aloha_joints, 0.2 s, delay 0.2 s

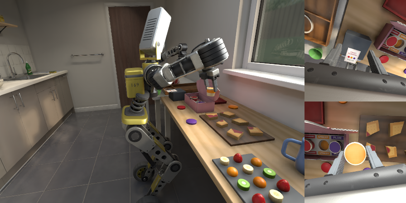R joints 129 53 -109 129 -80 77 -121, 374 -166 173, 29 7 -95, 26 -96 1, 51. L joints 111 61 -82 123 -67 106 -104, 330 229 202, 0 1 -100, 17 -98 -1, 66. Torso joints 313. Base. Camera -84 -967 405, 12 94 -33, 99 -14 -5
[1.934, 1.060, -1.440, 2.145, -1.169, 1.845, -1.816, 0.60, 2.244, 0.920, -1.896, 2.258, -1.392, 1.350, -2.115, 0.47, 0.313, 0.000, 0.000, 0.000]

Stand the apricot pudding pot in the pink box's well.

[1.933, 1.060, -1.439, 2.145, -1.169, 1.845, -1.817, 0.60, 2.115, 0.685, -1.855, 2.230, -1.465, 1.125, -2.278, 0.45, 0.313, 0.000, 0.000, 0.000]
